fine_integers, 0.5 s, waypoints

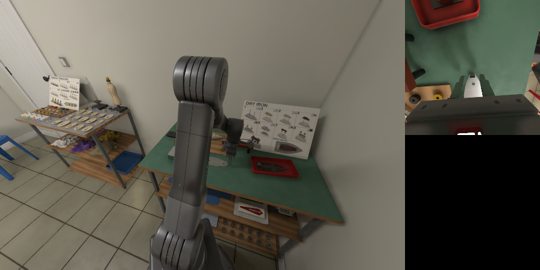R 372 -320 39, 0 0 -100, -84 54 0, 33. Camera -85 -26 603, 77 -23 -60, -28 -96 0
37241,-31968,3867,15098,-27538,32,3266

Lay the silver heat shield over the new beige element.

37217,-31875,1639,15091,-27548,47,3266
